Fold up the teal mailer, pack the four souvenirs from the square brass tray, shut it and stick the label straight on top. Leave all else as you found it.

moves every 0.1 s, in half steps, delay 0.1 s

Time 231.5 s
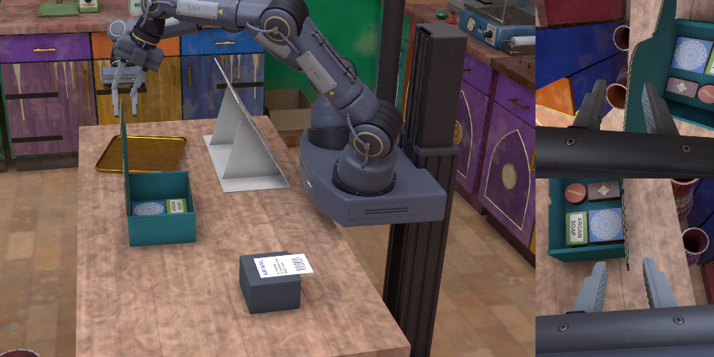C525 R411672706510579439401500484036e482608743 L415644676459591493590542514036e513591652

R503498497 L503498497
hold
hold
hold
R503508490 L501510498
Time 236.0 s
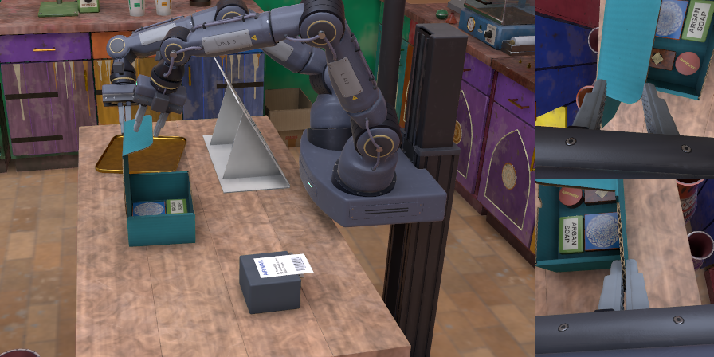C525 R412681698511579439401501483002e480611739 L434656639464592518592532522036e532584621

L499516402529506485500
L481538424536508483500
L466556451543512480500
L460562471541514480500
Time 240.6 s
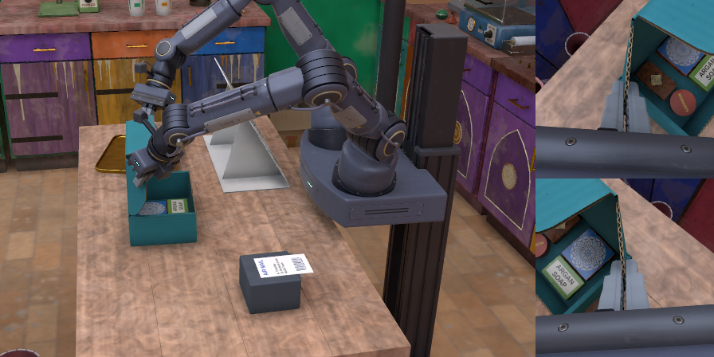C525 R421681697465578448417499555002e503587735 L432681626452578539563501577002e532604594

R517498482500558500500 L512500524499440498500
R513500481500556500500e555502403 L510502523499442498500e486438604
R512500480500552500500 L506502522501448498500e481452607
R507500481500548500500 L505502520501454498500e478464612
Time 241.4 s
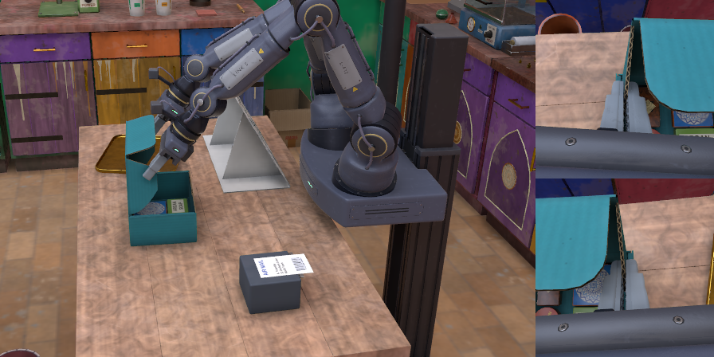C525 R426681690439578489483500599003e529595694 L434681635437578492487500599002e528582640

R501498490499520502518 L499502510499478498518
R501498496499510502500 L500502506
hold
L501502502501500498500
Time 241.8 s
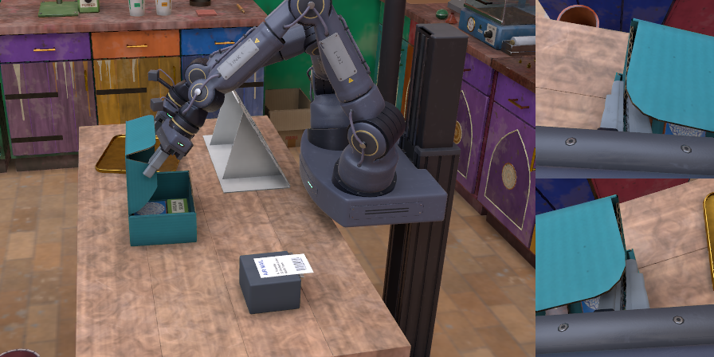C525 R426681687438579500501500600002e535606682 L434681637440578481470500595002e526582655

hold
hold
R511488499500500500515 L509488505500500500515
R527468499 L524466511
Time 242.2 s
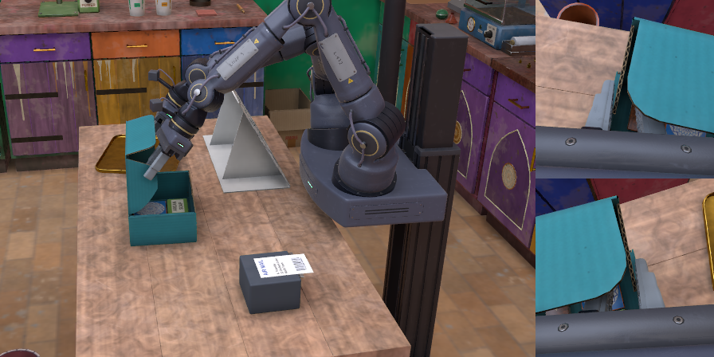C525 R426681688438578501501500600021e535606682 L434681637441578481470500595021e526582654

R539448509495494495540 L538450506505506495540
R538440527484484483540e499418574 L544442489518516486540e561476376
R526448542476476473529e462404608 L537446469530522479529e557494352
R512460549472472467500e437418620 L526454459537528477500e538510374
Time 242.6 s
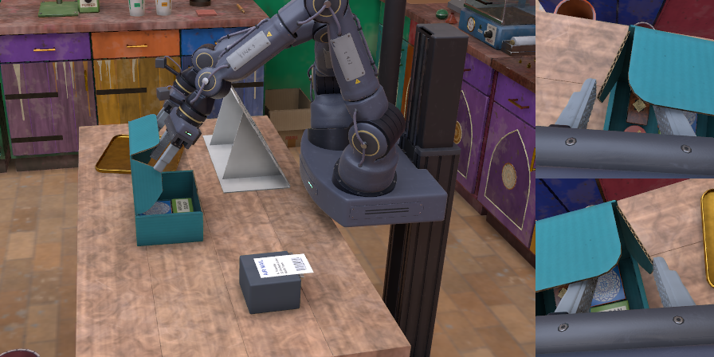C525 R432674688440580497498503600057e539596689 L439674638442580485472497596057e536577642

R500470546470470467500 L514466462539532477500
R489470541468468464500 L501468465541532478500
R479470532468468464500 L487470470544532477500
R462474510468470464500 L463474484544532477500
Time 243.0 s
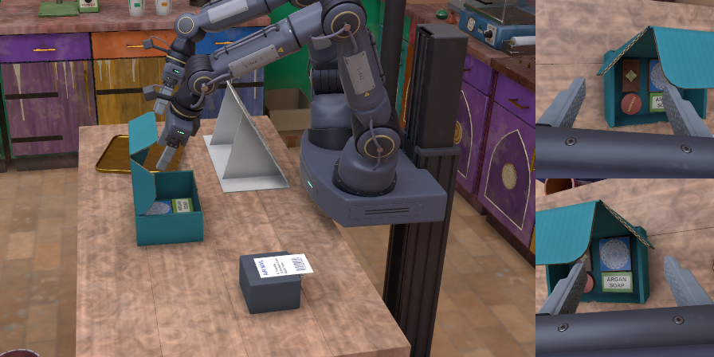C525 R433665698468588464478530593079e524583714 L444665628459588523492471596078e539581620

R448480492470470467500 L446480494541532478500
R446486483473474470500 L443486503534528480500
R453488483476478475500 L449490505528522483500
R474490489485486486500 L469494506518514488500
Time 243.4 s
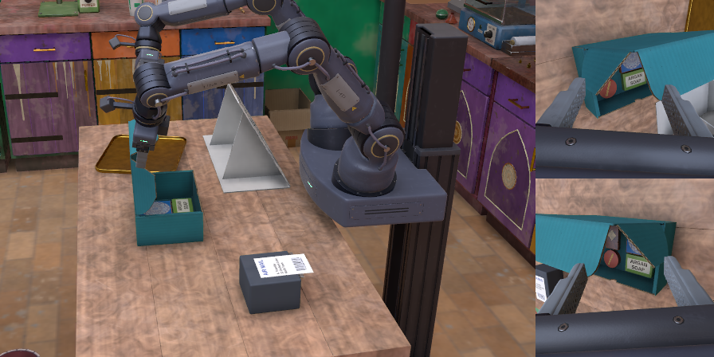C525 R422660698499582442470555578079e499593725 L434660626482581555506445583078e519598612

R493494496493494494500
hold
hold
hold
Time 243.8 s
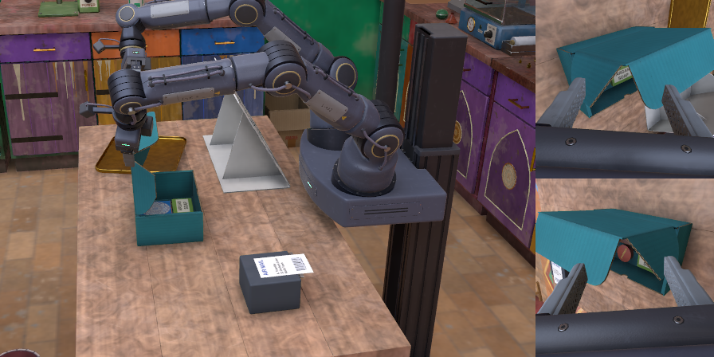C525 R419659696509577437470562572079e491600728 L430659626490577563508438578078e511607611

hold
R499500502 L499500502
L500500500
R502500501
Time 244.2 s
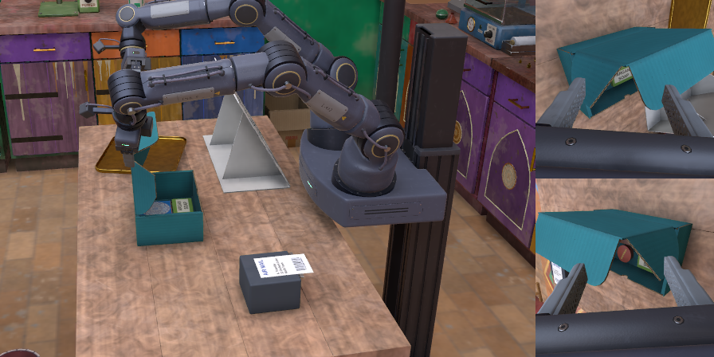C525 R419659696509577437470562572079e491600728 L429659626490578562508438578078e511607611

L502500501
hold
hold
R504508493499500498504e494512490 L505508512502498499504
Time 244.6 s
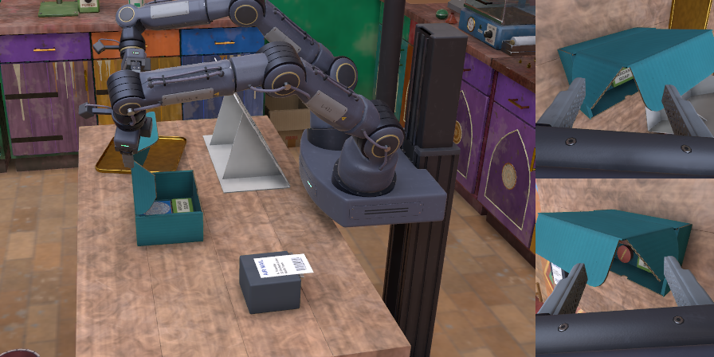C525 R419659696509577437470562572079e491600728 L429660626490578562508438578078e510607611

R509520484497500495500 L506520522505494497500
R511532476496502493500 L508530531506492493500
R514536471494502490500 L511534536508492494500
R511532474494502492500 L510530534508492494500
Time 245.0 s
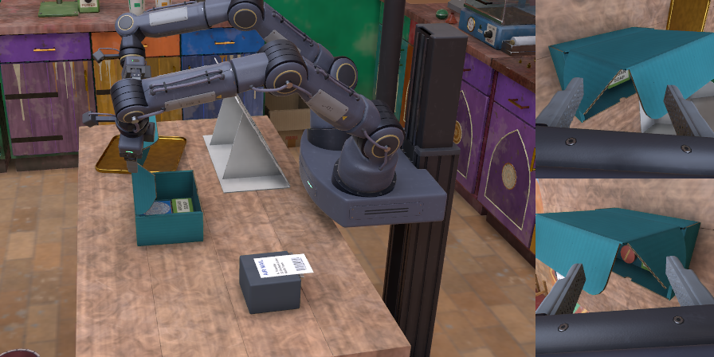C525 R420664692512575435473565571083e490602726 L430665631490576565502435576082e511606611

R510526478495502495475 L509524527505494495476
R514518487502500501500 L511516522498498499500
R520512495509498506465 L517512515489500503465
R521510498516498510500 L518512511481500503500
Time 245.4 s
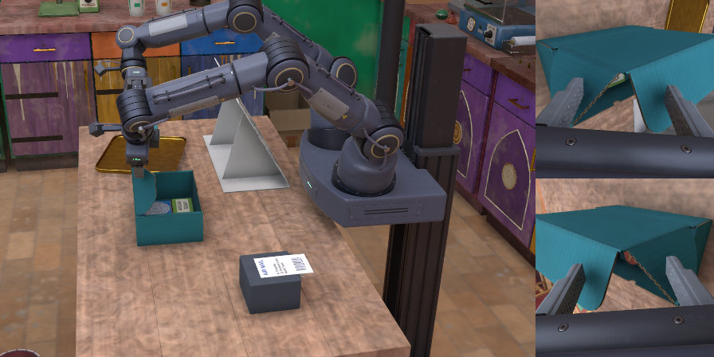C525 R422670688513575435475566571083e489604724 L432670636489575565499434575081e512605612

R517512498522500510460 L514512508475500501466
R511512497521504506471 L510512509478498498500
R509510496516508500500e515504467 L506512508485492494500
R505510495516512496500e510508470 L504512509488486491500
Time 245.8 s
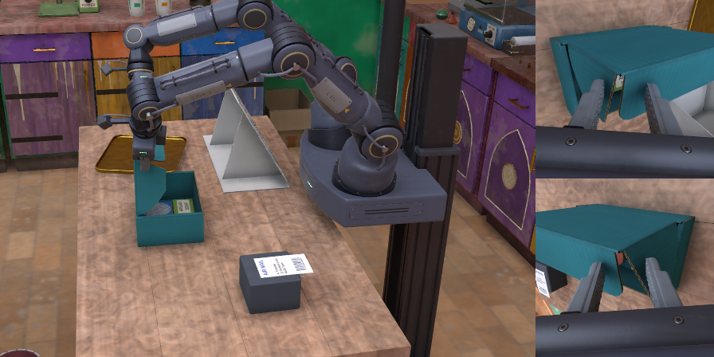C525 R425672687508584446472554580041e495600719 L434672637488584553498447585041e515599616

R504510493514514493496 L501512511491484489496
R505508489501510496500 L502508517502490494500
R508506488490506497500 L504506518510496501500
R511504489489502501500 L507506519509500505500
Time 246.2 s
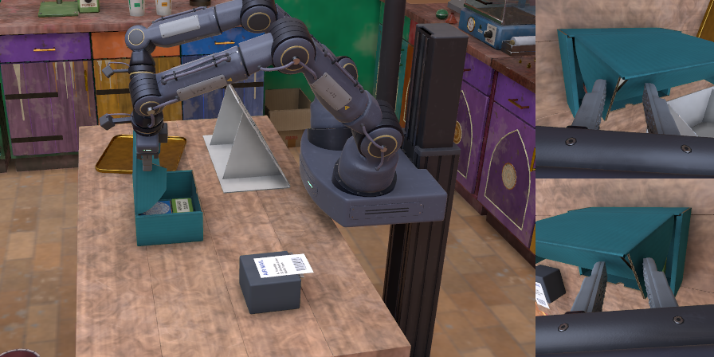C525 R426674686506586450480550584037e497601714 L435673639488586549488450586037e515597619

R520508489495498505500 L513508522504502507500
R533514492495492511500 L529516522501508513500
R549520497495486517500 L543522524498514516500
R554526498497482518500 L551528526496518515500
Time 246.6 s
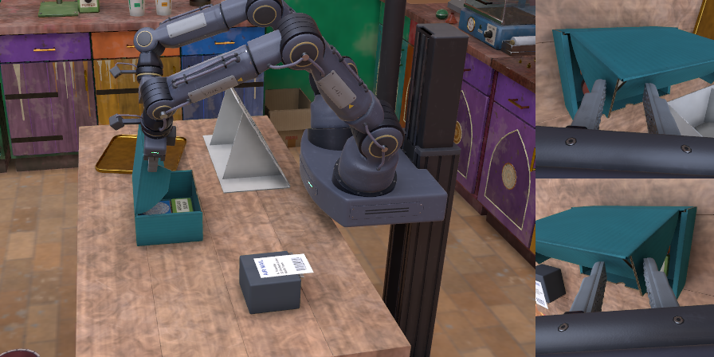C525 R430675686502585447475551582038e501597715 L439675640482585550494449586038e520594617

R552530498500480515500e531480494 L548530523494520513500
R551534497503478513500e525486490 L546536523493522511500
R549534497505478512500e523490490 L544536522492522508500
R547536496508478510500 L542538522488522507500
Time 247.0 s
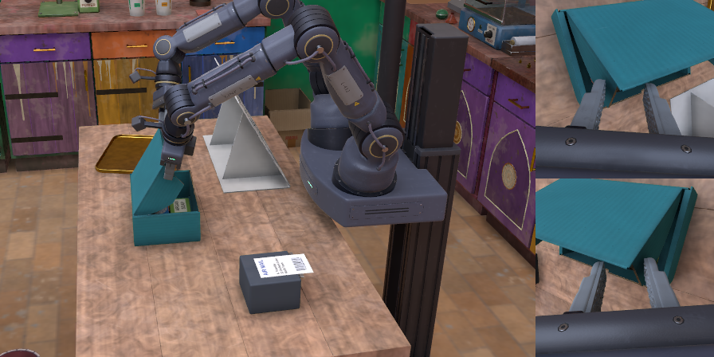C525 R440681688498587450458544579039e508591715 L448681642480587545510456589038e527590616

R545538496510478509500 L540540521486522505500
R540540496512478509500 L536544520486520505500
R535542493514482510500 L532544521484518504500
R531544492519484513500 L526546519476516504500
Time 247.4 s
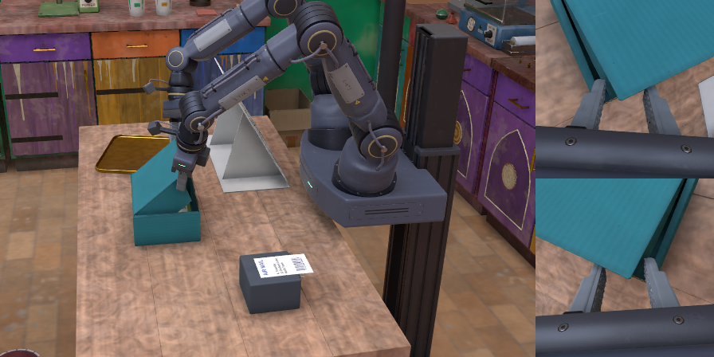C525 R447690690497591460445532577039e513590712 L456689643482591536524468592038e529588617

R525542490527486516500e534516445 L522546518468514504500
R521540491531488517500e539526432 L518544519466512503500
R517538490529490516500e539532434 L514542518466510501500
R513534491524490513500 L508538515472508503500
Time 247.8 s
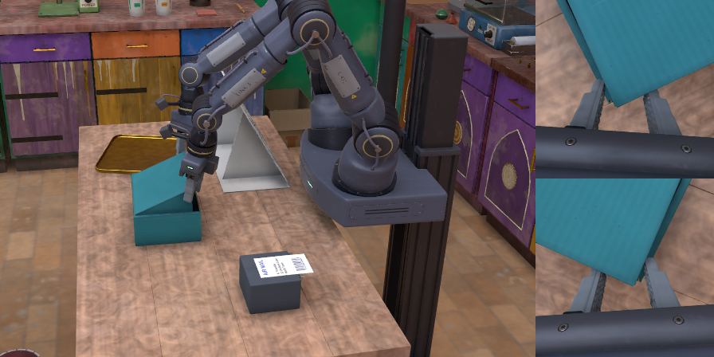C525 R451699691487597481437507577039e520593701 L460699643481597514531493595039e526586626

R510528492518488509500 L507532512477512500500
R507518498512468508500 L510520503472532488500
R507510504511446507500 L515510492462556473500
R504504507511432507507 L516500488459570462500e465520544
